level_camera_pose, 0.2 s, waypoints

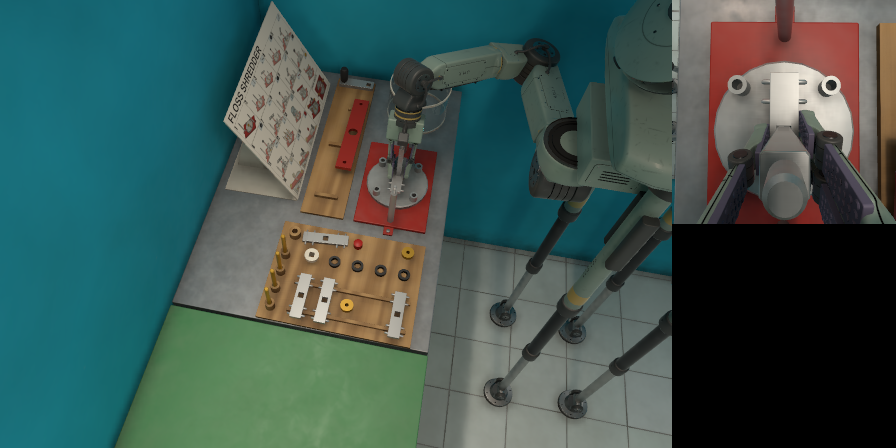R 156 1144 889, -6 94 -33, -98 0 20, 26. Base. Camera 2009, 0 84 54, 100 0 0
R539786472494594467402500520026 B500500500

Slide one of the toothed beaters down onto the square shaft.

R539786472494594467402501520036
